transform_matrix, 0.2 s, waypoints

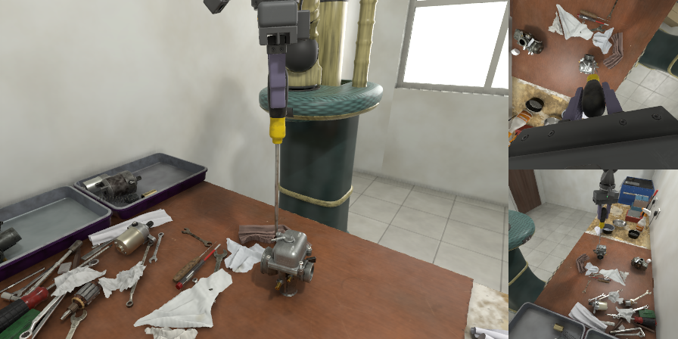R 542 244 351, 0 3 -100, -79 -61 -2, 33. Camera 923 501 437, -71 -57 -41, -62 79 -3
matrix: 0.610 -0.793 0.003 0.542 -0.792 -0.610 0.028 0.244 -0.021 -0.019 -1.000 0.351; gripper: 0.033

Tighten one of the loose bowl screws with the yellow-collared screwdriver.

matrix: 0.900 -0.435 -0.004 0.540 -0.435 -0.900 0.029 0.244 -0.016 -0.025 -1.000 0.351; gripper: 0.024
